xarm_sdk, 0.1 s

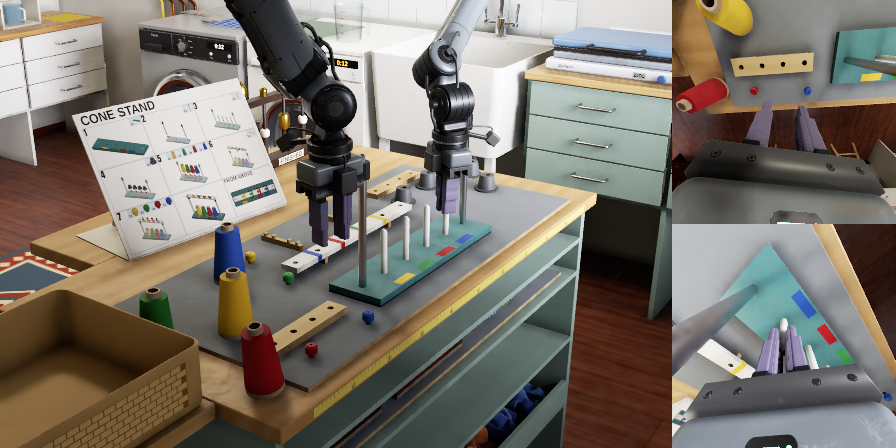R 222 -120 85, 1 2 -100, -86 50 0, 11. L 182 318 185, 0 0 -100, -25 -97 0, 33. Base. Camera -615 1397 742, 55 -75 -37, -81 -59 -1
right.set_servo_cartesian([222.5, -120.3, 85.1, 179.8, 1.1, -120.3])
right.set_gripper_position(98)
left.set_servo_cartesian([181.7, 317.7, 184.9, 179.8, -0.2, -14.5])
left.set_gripper_position(300)
base.move(0.0, 0.0, 0.0)

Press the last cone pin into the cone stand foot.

right.set_servo_cartesian([221.8, -120.6, 73.5, 179.9, 1.1, -120.3])
right.set_gripper_position(0)
left.set_servo_cartesian([181.2, 318.6, 185.5, 179.8, -0.1, -14.5])
base.move(-0.1, -0.1, 0.0)
